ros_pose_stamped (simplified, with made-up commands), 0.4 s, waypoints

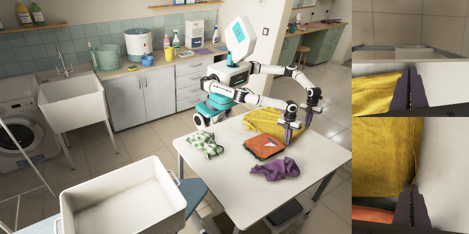R 637 -43 26, 21 1 -98, 98 4 21, 3. L 620 240 26, 14 0 -99, 99 5 14, 3. Base. Camera 1045 -1205 952, -68 46 -57, 58 82 -3
right_pose: {position: {x: 0.6373, y: -0.0433, z: 0.0262}, orientation: {x: 0.689, y: 0.717, z: 0.075, w: 0.074}}
right_gripper: {position: 0.0028}
left_pose: {position: {x: 0.6195, y: 0.2398, z: 0.0260}, orientation: {x: 0.688, y: 0.722, z: 0.051, w: 0.051}}
left_gripper: {position: 0.0029}
base: {forward: 0.0000, left: 0.0000, turn_left: 0.000}

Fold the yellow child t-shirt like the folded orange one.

right_pose: {position: {x: 0.6361, y: -0.0437, z: 0.0275}, orientation: {x: 0.705, y: 0.701, z: 0.082, w: 0.070}}
right_gripper: {position: 0.0050}
left_pose: {position: {x: 0.6186, y: 0.2385, z: 0.0280}, orientation: {x: 0.668, y: 0.740, z: 0.050, w: 0.053}}
left_gripper: {position: 0.0000}
base: {forward: 0.0001, left: 0.0000, turn_left: 0.000}
